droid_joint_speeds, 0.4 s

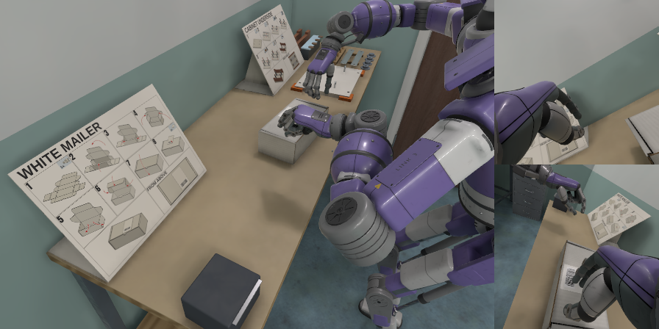R joints 93 70 -76 108 109 -59 -37, 435 -214 953, -12 5 -99, 38 93 0, 38, tips 15 20 124, 21 72 125, 4 73 125, -12 74 121. L joints 65 47 -81 141 151 88 -92, 449 84 971, 64 -9 -76, -77 -4 -64, 0, tips 15 -43 123, 21 -71 125, 7 -45 62, -10 -43 55. Torso joints 445. Base. Camera 228 787 1455, 34 -70 -63, -90 -43 -1

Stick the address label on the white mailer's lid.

[-0.03, 0.49, 0.17, -0.10, 0.25, -0.08, 0.01, 0.61, 0.000, 0.000, 0.000, 0.000, 0.000, 0.000, 0.000, 0.000, 0.000, 0.000, 0.000, 0.000, 0.00, 0.00, 0.00, 0.00, 0.00, 0.00, 0.00, 1.00, 0.000, 0.000, 0.000, 0.000, 0.000, 0.000, 0.000, 0.000, 0.000, 0.000, 0.000, 0.000, 0.000, 0.000, 0.000, 0.000]
